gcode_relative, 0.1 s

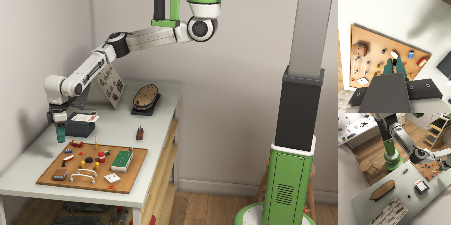R 784 392 954, 0 0 -100, 69 -72 0, 13. Base. Camera -149 1606 1692, 33 -86 -39, -93 -37 2

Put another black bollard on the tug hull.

G91 G1 X-4.0 Y-23.6 Z1.7 A0.0 B0.0 C0.0 S10.8
